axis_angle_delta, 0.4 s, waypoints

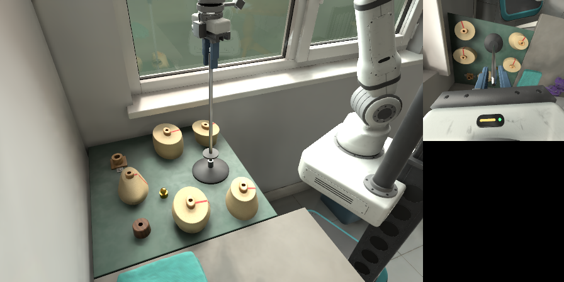R 400 394 425, 0 0 -100, -100 9 0, 22. Base. Camera -158 886 721, 59 -53 -61, -66 -75 0

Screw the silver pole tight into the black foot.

position: 0.0 0.0 0.0; rotation: 0.00 0.00 1.00 51.8
base: 0.0 0.0 0.0
